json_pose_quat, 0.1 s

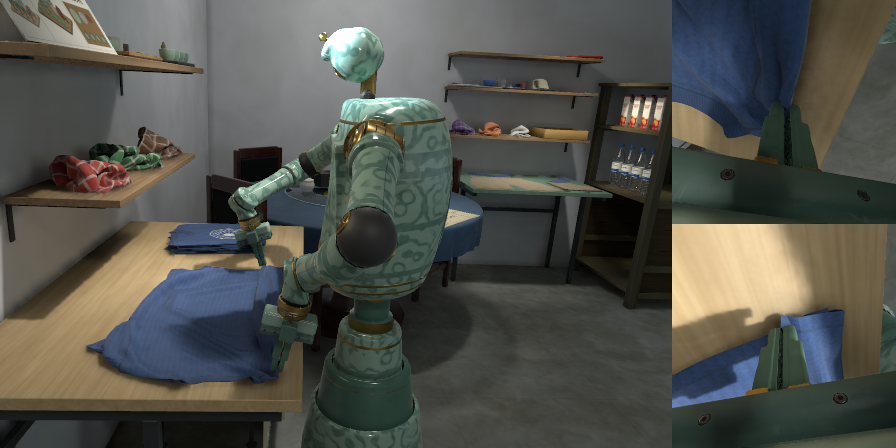R 329 -310 831, -30 1 -95, -95 -1 30, 1. L 233 312 824, 22 0 -98, -98 -1 -22, 3. Base. Camera 173 1282 1397, -5 -96 -26, -100 4 5
{"right": {"position": [0.329, -0.310, 0.831], "rotation": [0.102, 0.700, -0.697, -0.113], "gripper": 0.001}, "left": {"position": [0.233, 0.312, 0.824], "rotation": [0.077, -0.707, 0.699, -0.077], "gripper": 0.003}, "base": [0.000, 0.000, 0.000]}

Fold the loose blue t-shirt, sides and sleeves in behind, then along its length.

{"right": {"position": [0.329, -0.310, 0.832], "gripper": 0.000}, "left": {"position": [0.231, 0.313, 0.824], "rotation": [0.076, -0.708, 0.698, -0.076], "gripper": 0.000}}
